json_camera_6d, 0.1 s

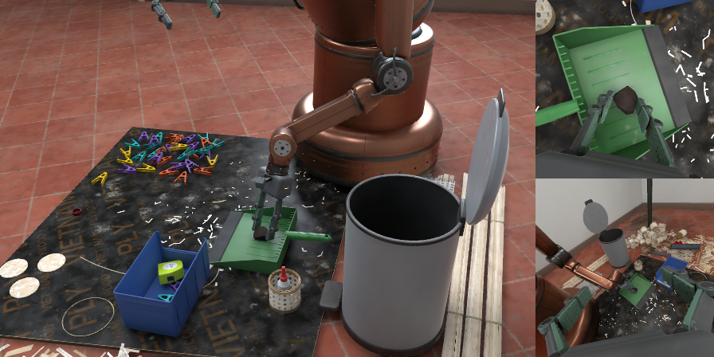R -197 -429 1471, 50 81 -29, -82 34 -47, 138. L -11 147 1595, -20 91 36, -66 -39 63, 50. Camera 1055, -4 -83 -56
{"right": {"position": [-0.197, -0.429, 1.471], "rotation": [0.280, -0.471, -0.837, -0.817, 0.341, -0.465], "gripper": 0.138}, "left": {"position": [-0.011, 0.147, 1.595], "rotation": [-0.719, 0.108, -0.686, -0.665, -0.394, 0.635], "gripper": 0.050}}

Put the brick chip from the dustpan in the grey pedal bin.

{"right": {"position": [-0.197, -0.429, 1.471], "rotation": [0.280, -0.471, -0.836, -0.817, 0.341, -0.465], "gripper": 0.138}, "left": {"position": [-0.006, 0.111, 1.567], "rotation": [-0.707, 0.120, -0.697, -0.679, -0.392, 0.621], "gripper": 0.038}}
